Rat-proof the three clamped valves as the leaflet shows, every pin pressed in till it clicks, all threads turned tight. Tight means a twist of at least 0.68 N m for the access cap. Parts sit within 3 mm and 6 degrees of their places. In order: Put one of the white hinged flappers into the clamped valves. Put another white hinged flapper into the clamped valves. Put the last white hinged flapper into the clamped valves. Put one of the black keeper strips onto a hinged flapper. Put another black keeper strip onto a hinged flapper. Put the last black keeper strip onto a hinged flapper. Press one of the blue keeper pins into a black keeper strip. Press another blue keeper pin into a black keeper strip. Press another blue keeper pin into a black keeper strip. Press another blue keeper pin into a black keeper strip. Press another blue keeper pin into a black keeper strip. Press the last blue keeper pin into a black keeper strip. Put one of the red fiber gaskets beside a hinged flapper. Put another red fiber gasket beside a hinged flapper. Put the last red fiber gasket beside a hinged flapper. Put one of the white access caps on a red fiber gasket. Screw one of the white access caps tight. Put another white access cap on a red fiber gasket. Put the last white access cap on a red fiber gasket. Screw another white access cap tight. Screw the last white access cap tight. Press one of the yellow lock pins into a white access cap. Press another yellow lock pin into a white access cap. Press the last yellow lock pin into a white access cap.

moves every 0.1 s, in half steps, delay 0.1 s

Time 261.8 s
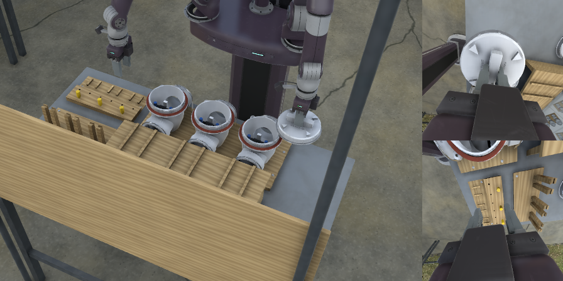C550 R428837617500600500459500409050e462723638 L578836558501600499459500409019e581714586

L393490538502496504500
L391494539502494504500
L392496541502494504500
L392498541502494504500
L394500540500494504500
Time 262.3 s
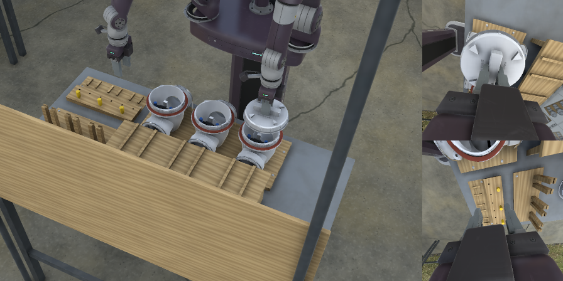C550 R428837617500600500459500409050e462723638 L551835568501600500464500407019e566714592

L393502538500494504500
L393504538502494504500
L394508540
L399514537501496502500
L409520534501494502500
